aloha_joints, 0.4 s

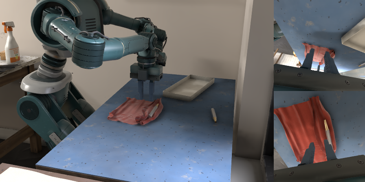R joints 77 55 -86 123 -100 87 -10, 372 -197 67, 0 2 -100, 98 -21 0, 28. L joints 68 39 -82 115 90 -60 -31, 359 6 75, -12 -57 -81, 98 -19 -1, 30. Torso joints 317. Base. Camera 502 -1342 475, -13 94 -32, 99 15 1
[1.189, 0.684, -1.429, 2.015, 1.568, -1.050, -0.534, 0.27, 1.337, 0.960, -1.506, 2.142, -1.748, 1.514, -0.178, 0.25, 0.317, 0.000, 0.000, 0.000]

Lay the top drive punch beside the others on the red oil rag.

[1.188, 0.683, -1.430, 2.016, 1.566, -1.050, -0.532, 0.27, 1.331, 0.902, -1.512, 2.009, -1.761, 1.515, -0.249, 0.25, 0.317, 0.000, 0.000, 0.000]
